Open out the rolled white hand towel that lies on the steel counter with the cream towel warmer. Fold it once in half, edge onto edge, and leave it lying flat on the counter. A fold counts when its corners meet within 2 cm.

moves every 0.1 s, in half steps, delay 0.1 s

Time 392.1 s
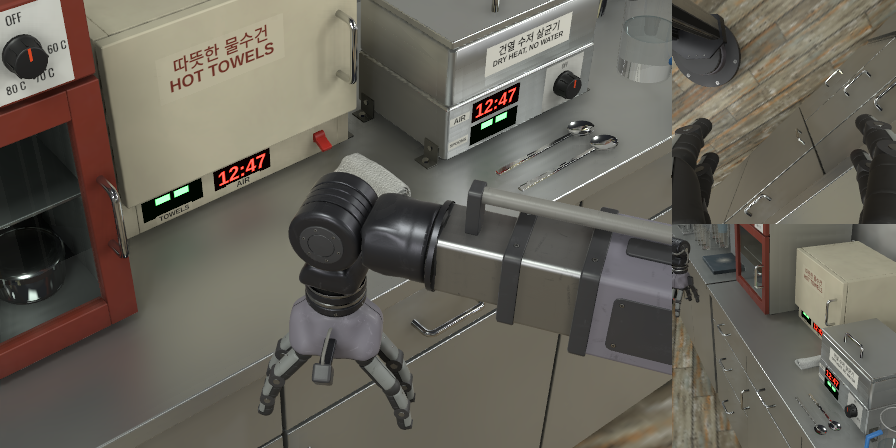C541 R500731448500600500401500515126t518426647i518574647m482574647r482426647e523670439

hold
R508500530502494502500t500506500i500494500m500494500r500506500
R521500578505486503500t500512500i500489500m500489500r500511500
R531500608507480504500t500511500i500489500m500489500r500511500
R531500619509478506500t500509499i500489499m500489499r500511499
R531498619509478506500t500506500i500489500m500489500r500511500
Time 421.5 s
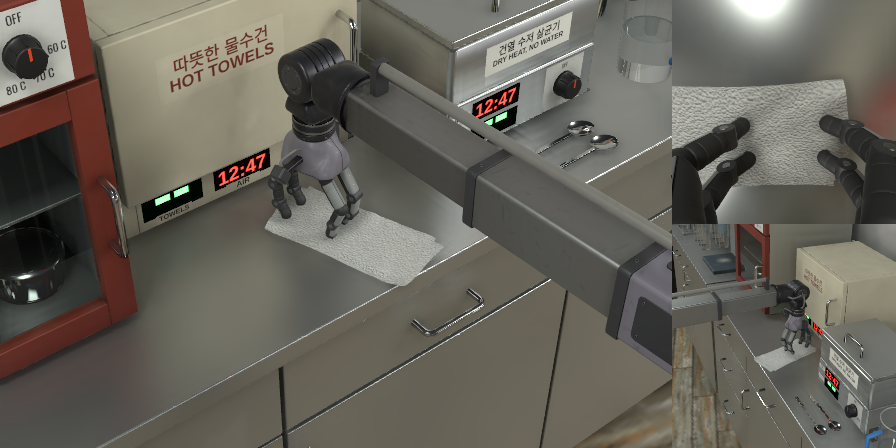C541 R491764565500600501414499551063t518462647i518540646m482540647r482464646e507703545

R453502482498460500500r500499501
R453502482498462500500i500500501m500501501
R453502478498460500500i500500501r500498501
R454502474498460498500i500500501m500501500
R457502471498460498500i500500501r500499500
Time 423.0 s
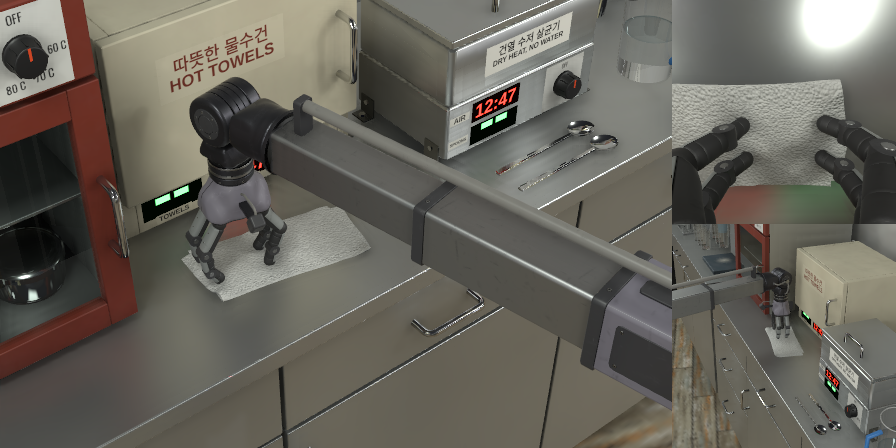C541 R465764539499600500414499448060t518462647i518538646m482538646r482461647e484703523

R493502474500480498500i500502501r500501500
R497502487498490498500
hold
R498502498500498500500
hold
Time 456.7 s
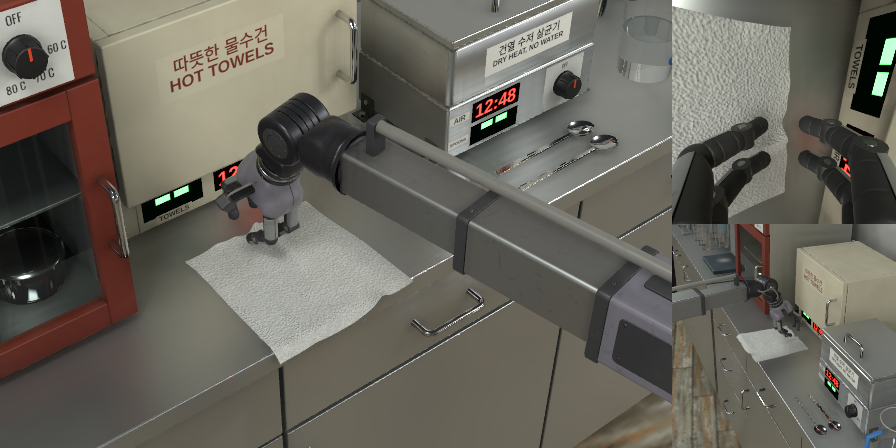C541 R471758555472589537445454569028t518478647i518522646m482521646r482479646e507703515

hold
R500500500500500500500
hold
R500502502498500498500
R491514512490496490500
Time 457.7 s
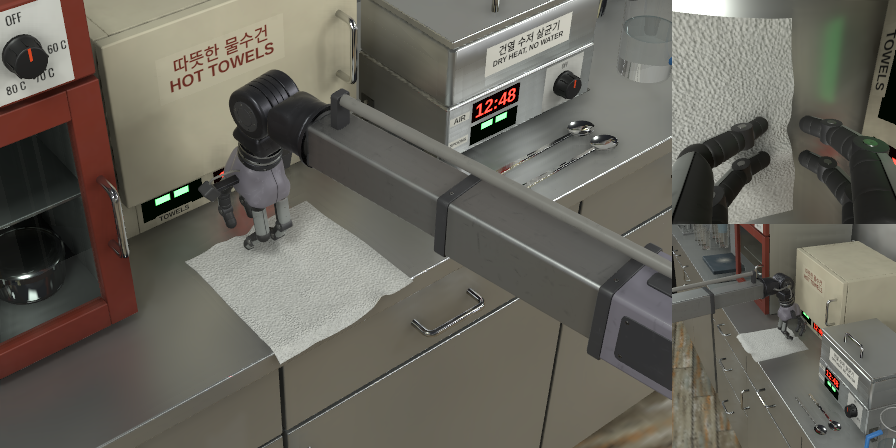C541 R470764558490599513438483577026t518480646i518522646m482522646r482479646e494703532

R497508504477500483500
R497504504482500486500t500497501
Rt500496501r500497501
Rt500496501
Rr500497502
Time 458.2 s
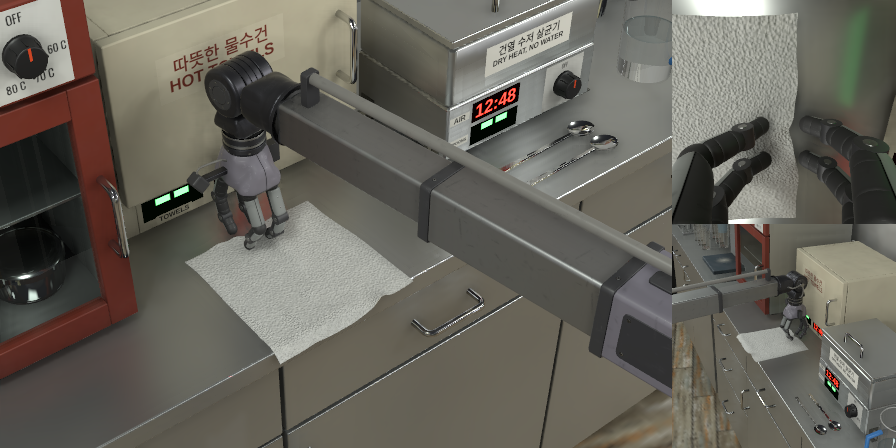C541 R470765558500600500438500578027t518479646i518522646m482522646r482479646e487703541

Rr500497502
Rt500500501i500498500m500498500r500500501
Rt500504501i500496501m500496501r500503501
Rt500504500i500496500m500496500r500504500
Rt500505500i500495500m500495500r500504500
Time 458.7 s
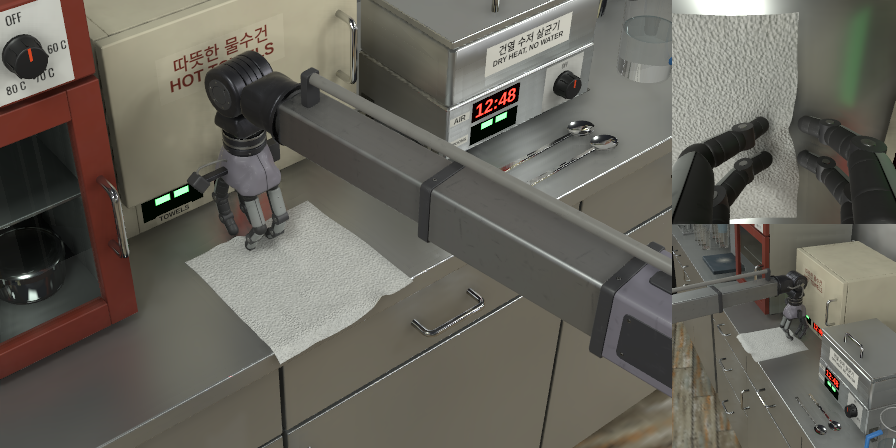C541 R470764558500600500438500578022t518481647i518519647m482519647r482482646e487703541

Rt500505500i500495500m500494500r500504500
Ri500495500r500504500
Rt500504500i500495500m500495500
Rt500504500i500495500m500495500r500504500
Rt500505500i500495500m500495500
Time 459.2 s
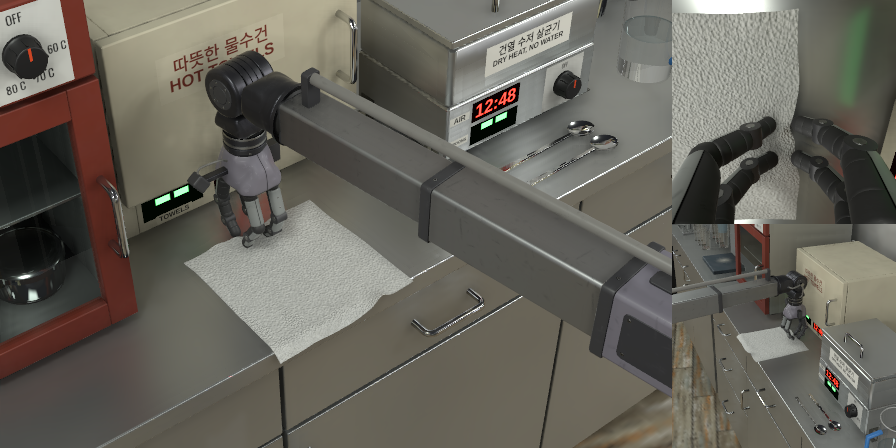C541 R470764558500600500438500578012t518486647i518515647m482513647r482487646e487703540

Rt500500501i500494500m500495500r500504501
R500502500500500500500t500498500i500495500m500495500
Ri500494500m500495500r500504501
Ri500494500m500494500r500505500
Ri500494499m500494499r500499500
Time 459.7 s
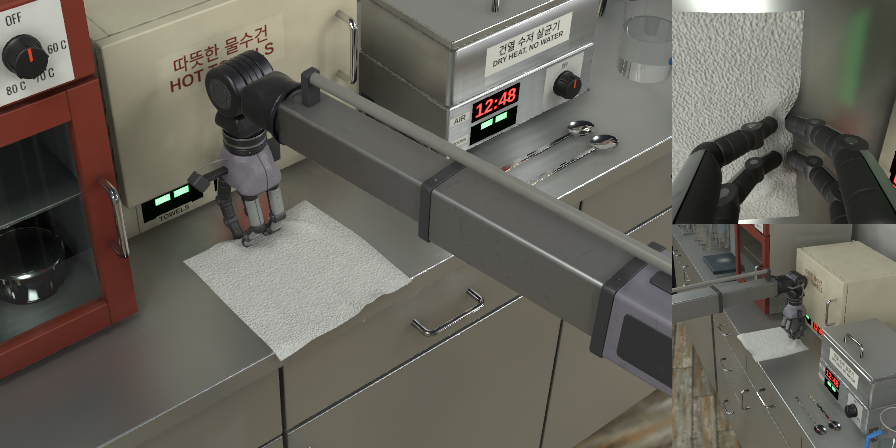C541 R470764558500600500437500578005t518487646i518508647m482509647r482491647e487703541

Ri500494499m500493499r500499500
Ri500494499m500493499
hold
Rm500493499
Ri500499499m500495499
Rt500511496i500484491m500482491r500516493
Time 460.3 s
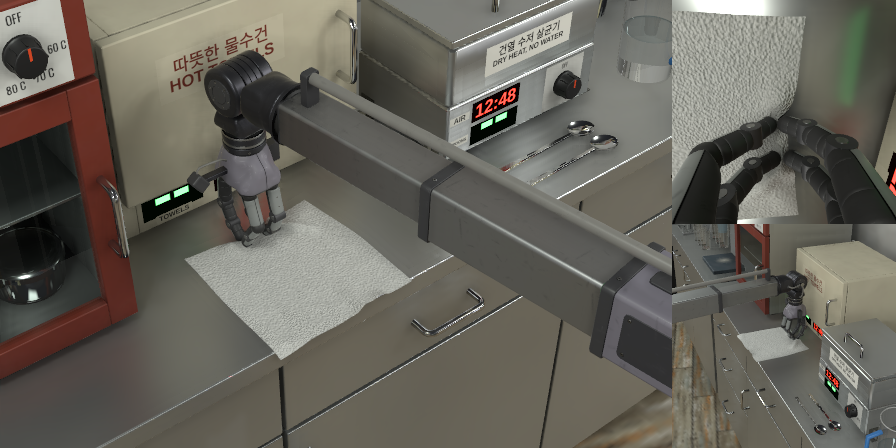C541 R470764558500600500437500578000t518486646i518502647m482506647r482489647e487703541

Rt500522489i500470479m500468479r500531482
Rt500528483i500462469m500460469r500540472
Rt500527484i500464471r500539473
hold
Rm500462470
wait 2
R504500493516500511500
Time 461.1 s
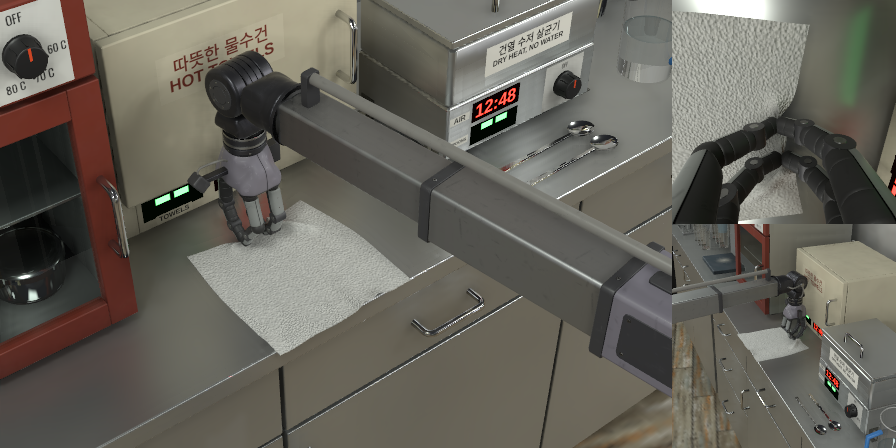C541 R470765558500600500437501578000t518490645i518499645m482504646r482491645e487703541

R509496486530500523500
R514488480533500527500
R513482484533500527500
R513474484536500526500
R513468484534500525500m500464471
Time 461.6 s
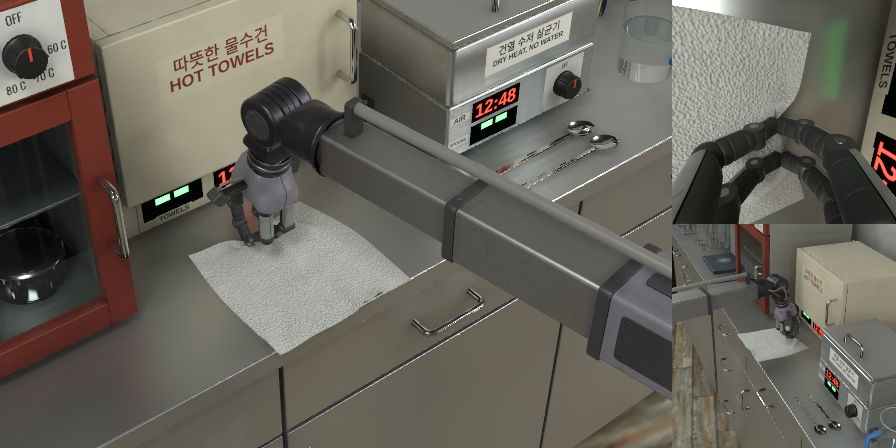C541 R472761555479593529441464573000t518490645i518499645m482502645r482492645e503703520

R511472486527500520500
R508476489520500514500t500499501i500501502m500502501r500498501
R501488496511500508500t500502501
Rt500502501
Rt500505500
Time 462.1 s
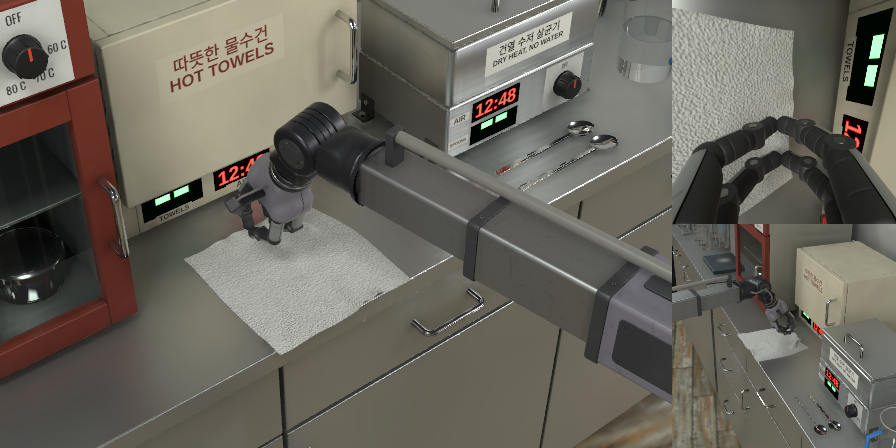C541 R474755553468585542446447566000t518488647i518502647m482504646r482490646e511703510

Rt500506499
R500502502498500500500t500500499i500510499m500507500r500499500
R494510511493500494500t500493499i500515499m500513500r500493500
R490516518488502491500t500487499i500519499m500517500r500488500
R488518518484502490500t500486500i500518500m500517500r500486500
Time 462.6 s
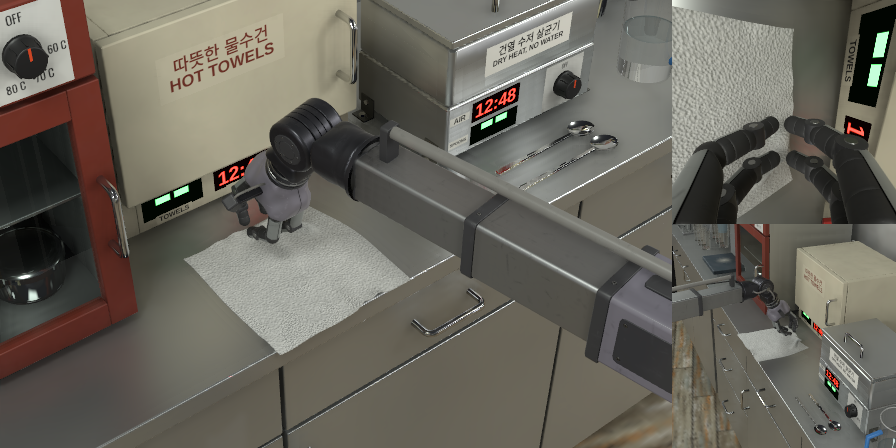C541 R472757555472588538445453569015t518484647i518514646m482515646r482484646e508703515

R490516516484502489500
R493516515486502489500
R494514511486502489500t500498500
R497512505484500489500
R497510504484500489500
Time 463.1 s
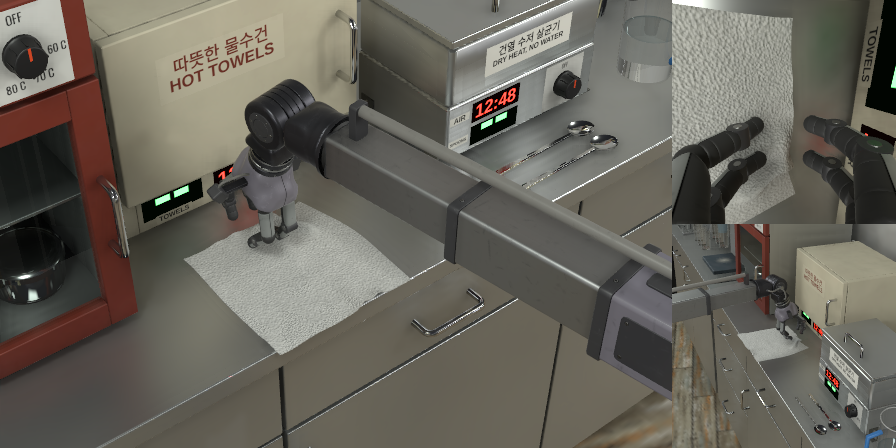C541 R471762558482595525442469575036t518474647i518526647m482526646r482474647e500703525

R500510502486500489500
R500510502486500489500
R498508502484500489500
R498508502484500489500
R497506504486500489500r500498501
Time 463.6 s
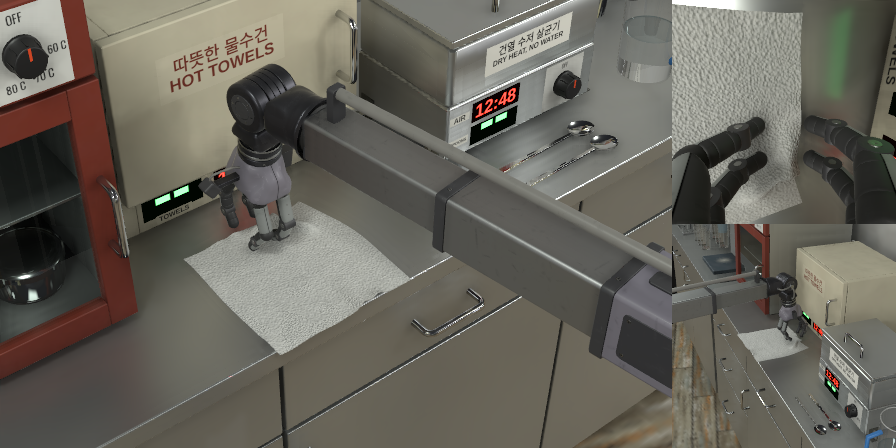C541 R471764558492599510440487579034t518476646i518526647m482526646r482476646e493703534

R497506504488500489500t500497501
R498504502489500492500t500496501
R498502502493500494500t500495502r500496502
Rr500495502
hold
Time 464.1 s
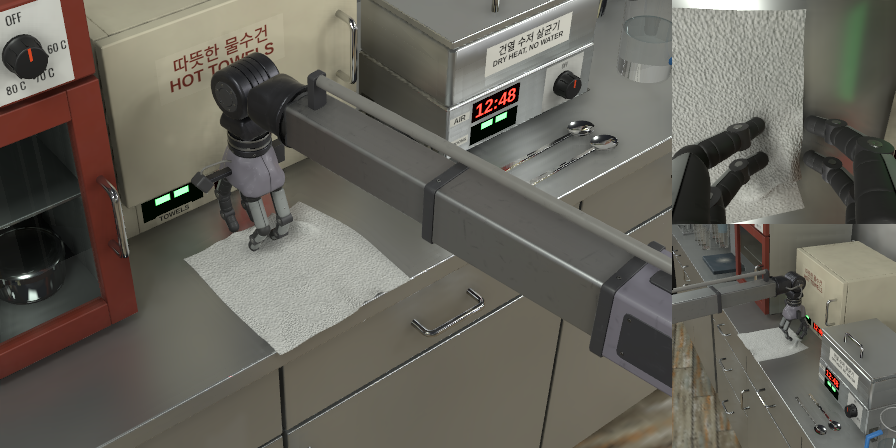C541 R471764558499600502439498579035t518475646i518526647m482526646r482476646e489703540

Rt500496501r500494502
Rt500495501
Rt500502501i500496500m500497500r500501501
Rt500504500i500495500m500496500r500503501
Ri500495500m500496500r500504501
Rt500505500i500495500m500496500r500504500
R498502502t500504500i500495500m500496500r500504500
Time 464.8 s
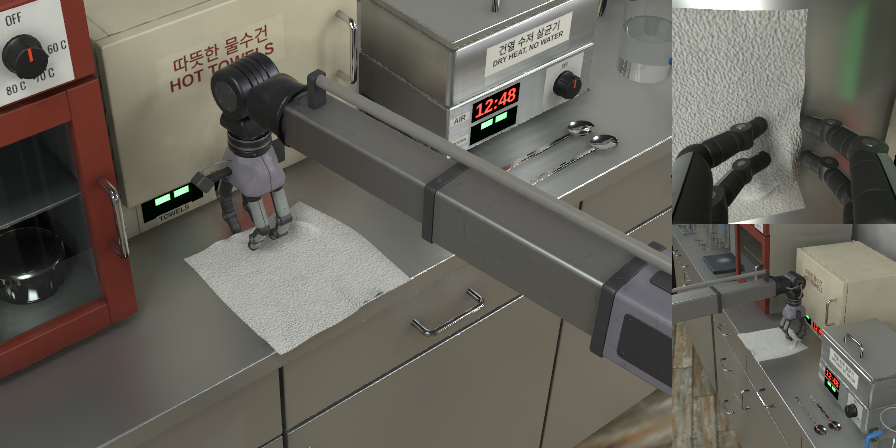C541 R471764558499600502439498579026t518479646i518521647m482522646r482480646e489703539

Rt500504500i500495500m500496500r500504500
Rt500504501i500495500m500496501r500503501
Ri500495500m500496500r500503501
Rt500503501i500495500m500495500r500503501
Rt500504501i500495500m500494500r500504501
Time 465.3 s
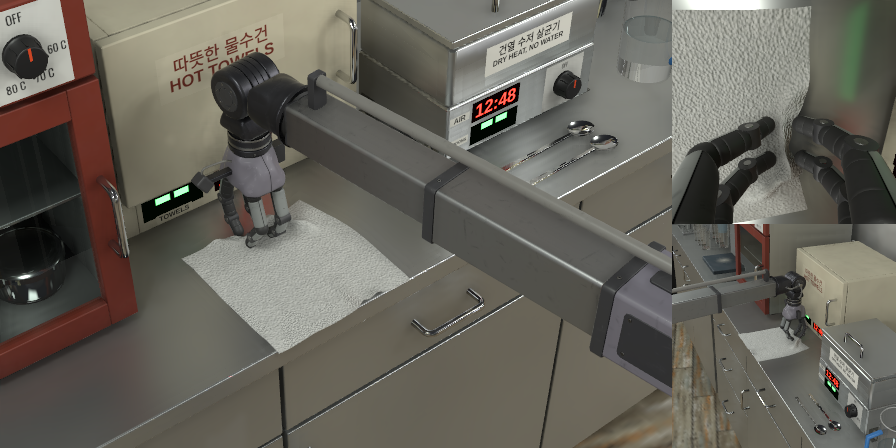C541 R471764558499600502439498579013t518486646i518514647m482516647r482485646e489703539

Rt500505500i500495500m500495500r500504500
Rt500505500i500495500m500495500r500504500
Rt500505500i500494500m500494500r500504500
Ri500494500r500504501
Rt500504500i500493499m500494499r500504500
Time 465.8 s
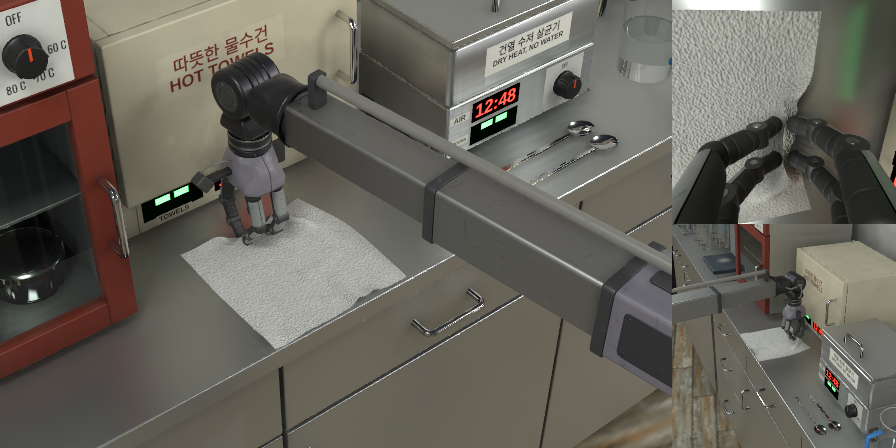C541 R471764558498600502439497579002t519492647i518510648m482509647r482491646e489703539

Rt500499500i500492499m500494499r500505500
Ri500494499m500493499r500505500
Ri500497499r500501500
Rt500509497i500486494m500487494r500511495
Rt500521490i500472483m500472483r500526485
Rt500530482i500460470m500460470r500539472
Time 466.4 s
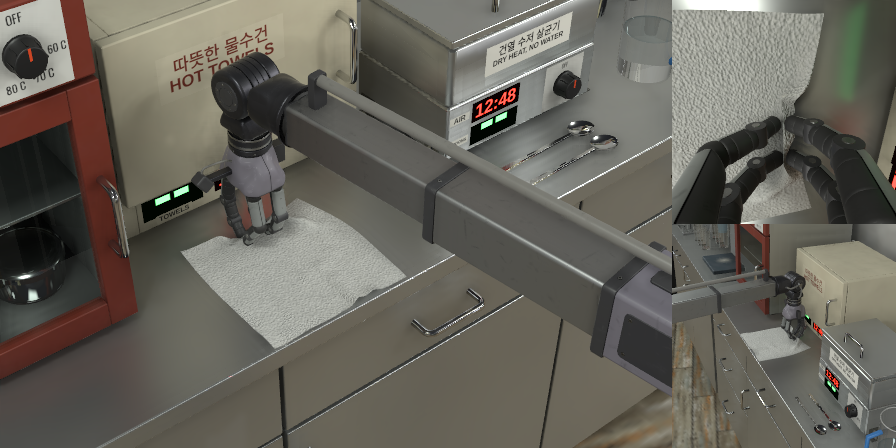C541 R471764558499600502439497579001t519492647i518508648m482508648r482492647e489703539

Rt500529481i500458468m500459469r500540470
hold
Rr500540471
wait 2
R503500495511500508500
R506498489521500517500
R509494488525500517500
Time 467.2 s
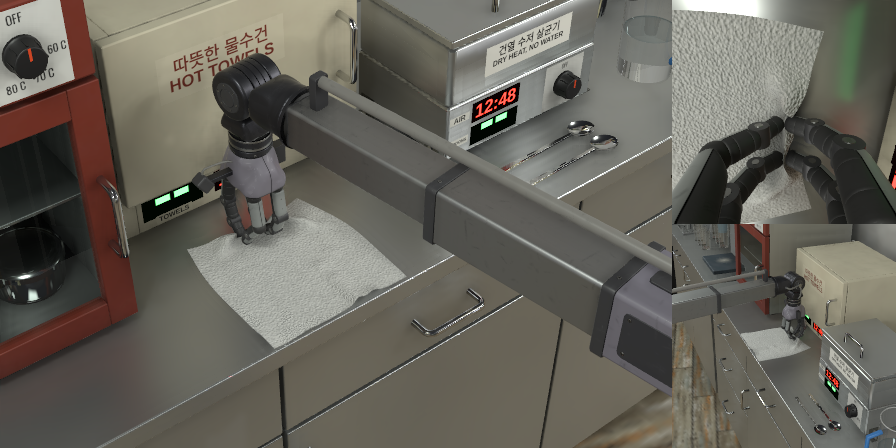C541 R471764557494600507440491579000t519493646i518508647m482508647r482492646e493703534

R509488488525500517500
R509484488525500519500
R511480488527500520500
R511476488527500520500
R509474488525500519500
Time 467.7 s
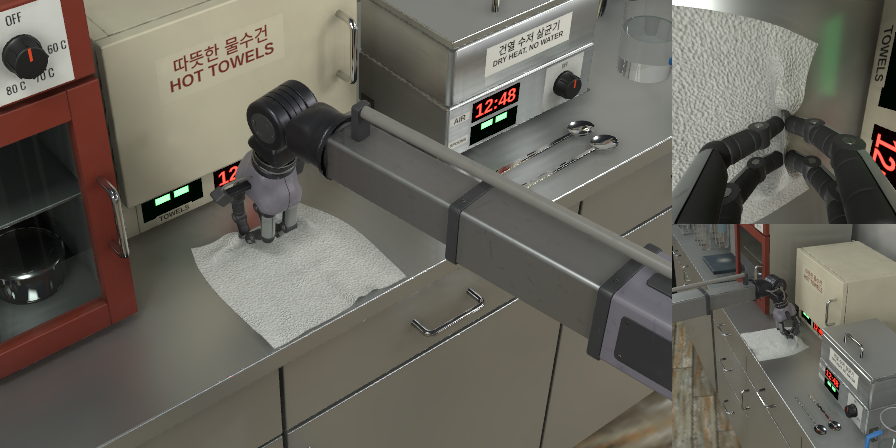C541 R473760555478593530444463574000t519493646i518508647m482508647r482492646e506703518

R506478489520500514500
R506482493514500509500
R503490496509498506500
hold
hold
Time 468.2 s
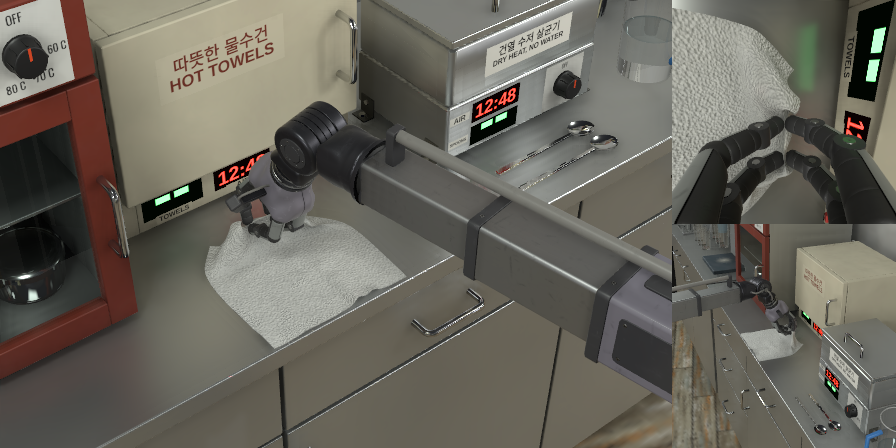C541 R474755553469585542448448567000t519493646i518508647m482508647r482493646e512703510

hold
R514480482514502511500
R528462463527500520500
R540458447525500519500
R542472447518500514500
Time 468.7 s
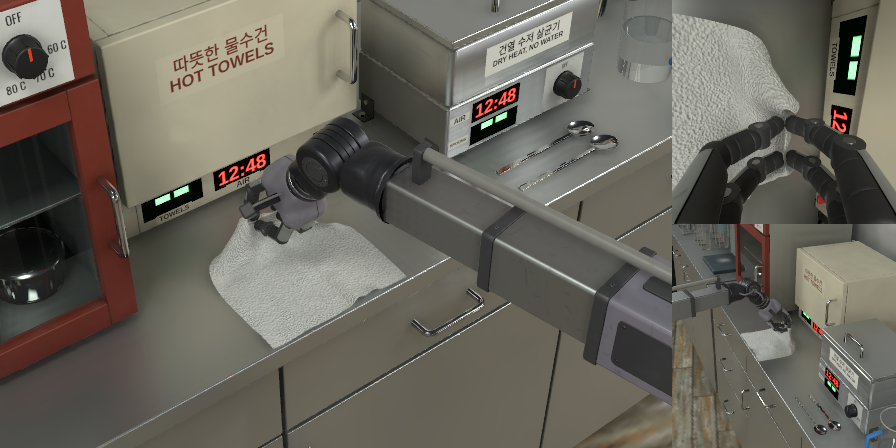C541 R479749547461575553454434559000t519493646i518509648m482508647r482493646e522703497

R544496448504500503500
R542520447488500491500
R536538452477500483500
R533546458470500477500
R528544465468500475500
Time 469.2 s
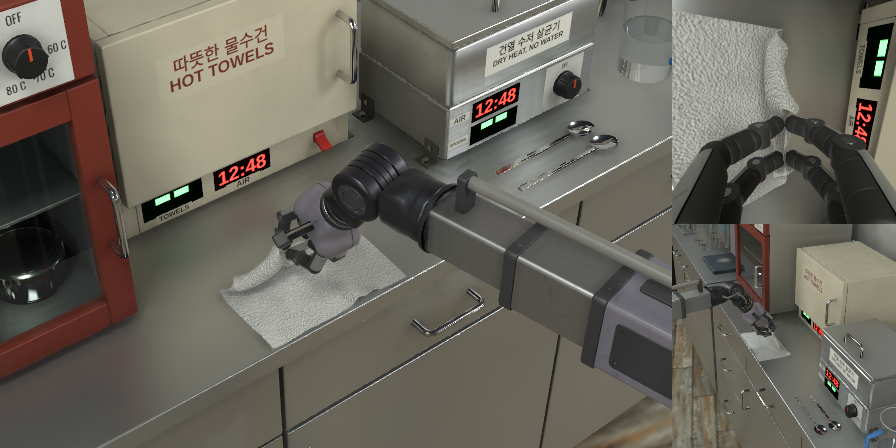C541 R490755533468584544449446567000t519493646i518508647m482508647r482493646e529703490

R522538472468500475500
R515530479472500480500
R509520488479500485500
R505510495489500492500
hold
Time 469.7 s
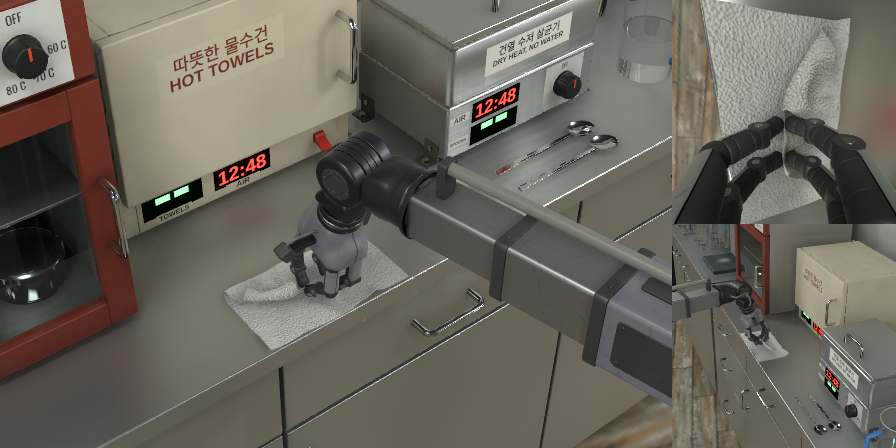C541 R494762527482595525442469576000t519493646i518508647m482508647r482493646e524703496

hold
hold
R506496493505500503500
R511492486511500508500
R514494482505500505500
R513502484498500500500
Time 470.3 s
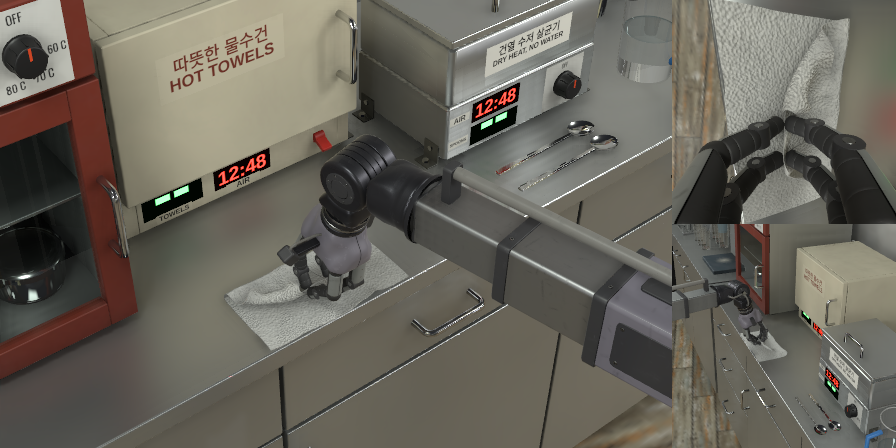C541 R496761525479593528443464574000t519493646i518508647m482508647r482493646e528703491

R509506488495500495500
R506506491493500494500
R503504496495500495500
hold
hold
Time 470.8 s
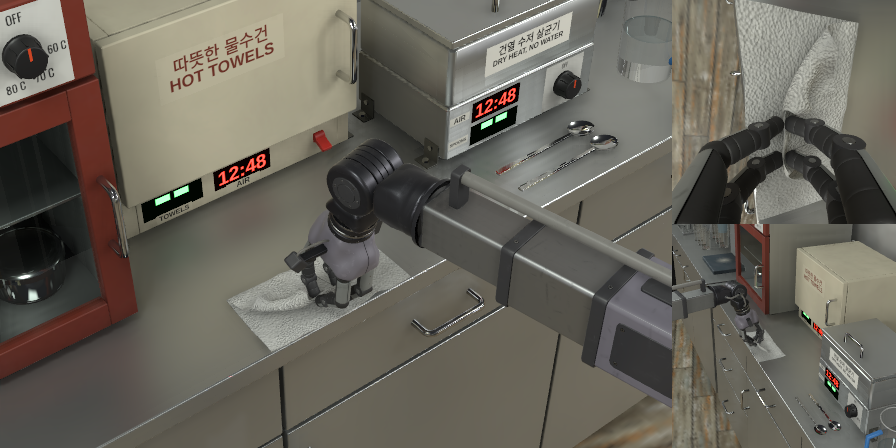C541 R498762523482595525442470576000t519493646i518508647m482508647r482493646e527703491

Rt500528482i500458469m500460470r500539472
Rt500519488i500469479m500470480r500529482
Rt500502497i500492493m500492494r500507495
Rt500489500i500510499m500510499r500490500
Rt500487501i500513500m500513500r500486501
Rt500485502i500515501m500514500r500484502
Rt500494501i500508501m500508501r500492501
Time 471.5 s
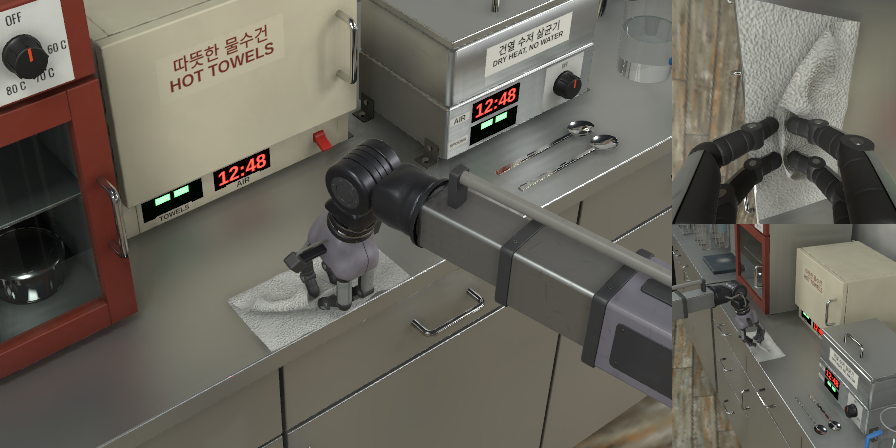C541 R498762523482595525442470576018t519483646i518516646m482516646r482484646e527703491

Rt500499500i500502500m500502500r500498500
Rr500501500
hold
Rt500501500m500499500
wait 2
R505488495514492509500t500494500i500505500m500506500r500494500
R509474488532480515500
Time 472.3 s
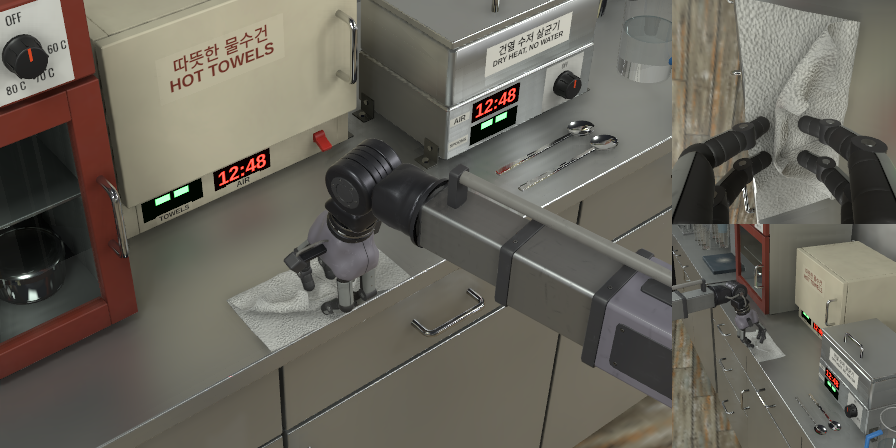C541 R498762523481595526442468575025t519480646i518521646m482520646r482480646e529703489

R509470488537470510500
R503474495535460499500
R497482504531454490500
R492486509528450483500
R489492514527450477500
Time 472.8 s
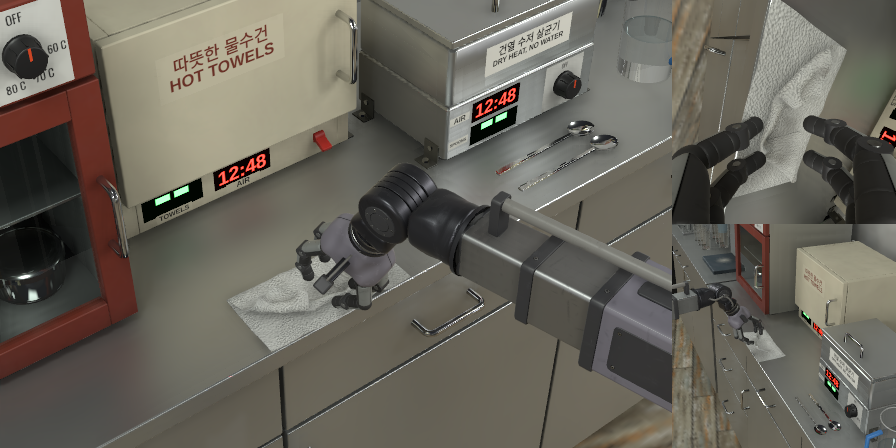C541 R498755522467584544422450537036t519474646i518526646m482526646r482474646e537703479

R486494518526450475500
R483496521524450474500
R481496525524450474500
R478498526524448472500
R478498528522450472500
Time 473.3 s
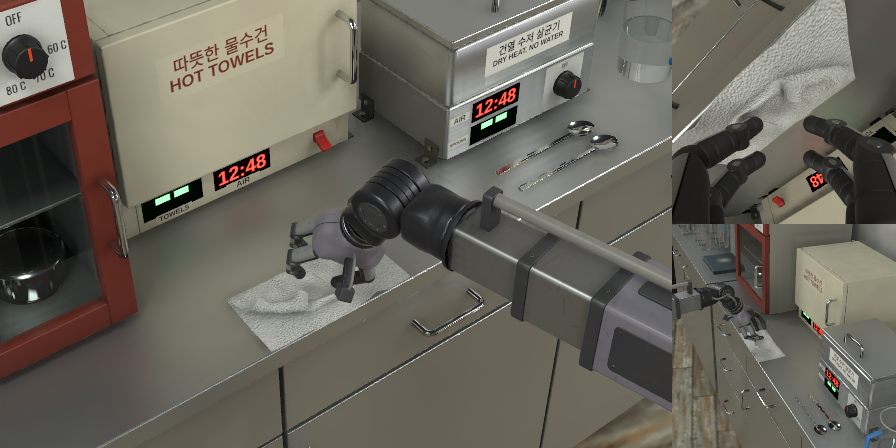C541 R494753528465581547406469485036t519474646i518526646m482526646r482474646e533703483

R477500530522452474500
R475500530522452474500
R479498522517462477500
R486498518512472482500
R494500511506484491500
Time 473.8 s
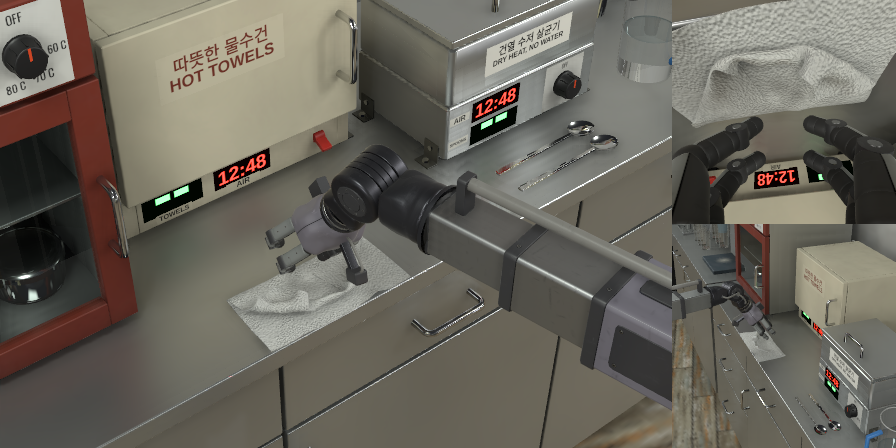C541 R488753535465581547417497444036t519474646i518526646m482526646r482474646e527703490

hold
hold
hold
R490516510489500492500
R481532521479500483500
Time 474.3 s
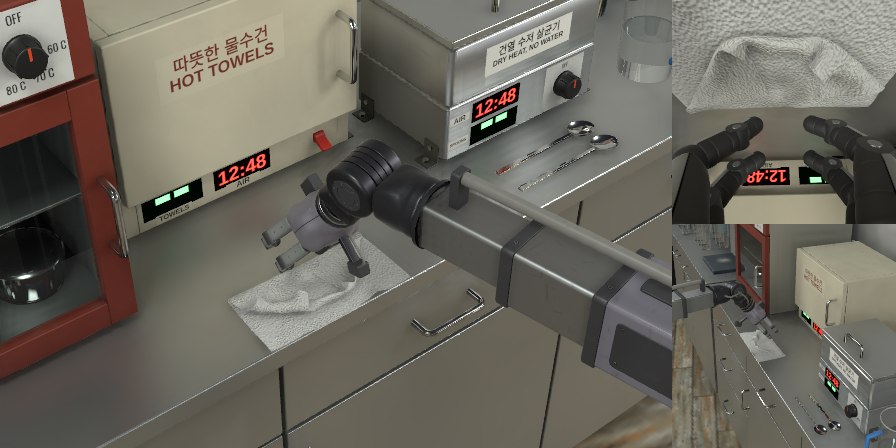C541 R487753536466582546420500440036t519474646i518526646m482526646r482474646e525703493

R479536524473500480500
R486530520472500480500
R491524512472500480500
R494522507473500480500
R498516502479500483500
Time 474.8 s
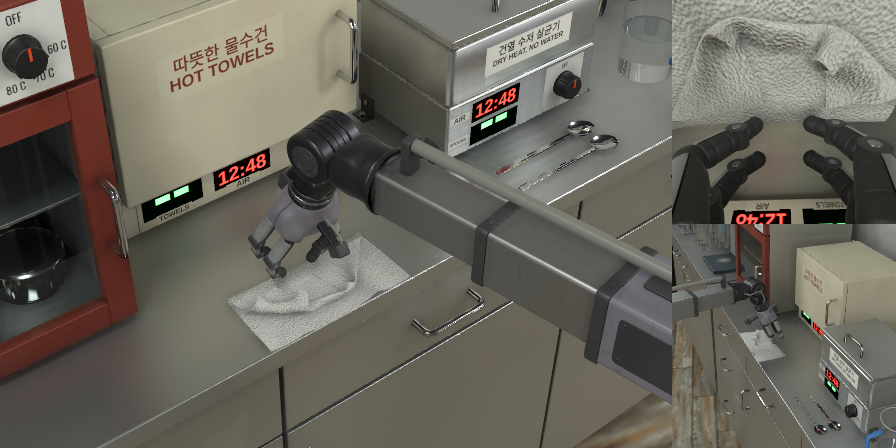C541 R484762540482596524420500440036t519474646i518526646m482526646r482474646e512703510

R500508502484500487500
R500504500
hold
Ri500501501
Rt500499501
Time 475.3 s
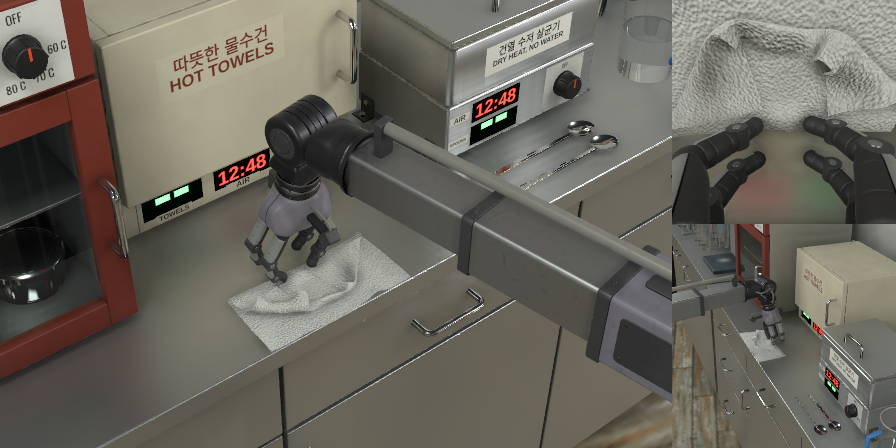C541 R484764540490598514420500440035t519474646i518525646m482526646r482474646e508703515

R501500496
R514500482i500502501
R528500465t500499501
R534500454
R532500454i500502501
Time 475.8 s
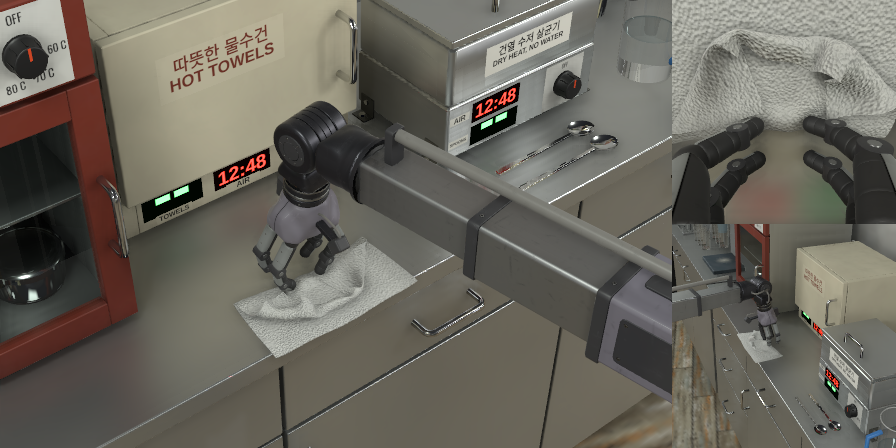C541 R489764534490598514420500440035t518475646i518525646m482526646r482474646e513703508

R534500454
R534502456
R526502463t501498501i500503501
R520500472i500503502
R511500486t501497501
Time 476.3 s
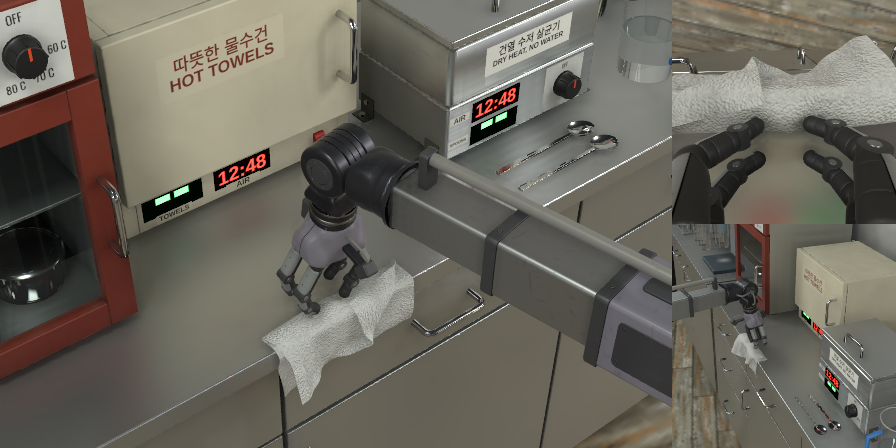C541 R496764524490598514420501440035t518475646i518526646m482526646r482474646e520703498

hold
R500502500
R500502500500500500500
Rt500498501
hold
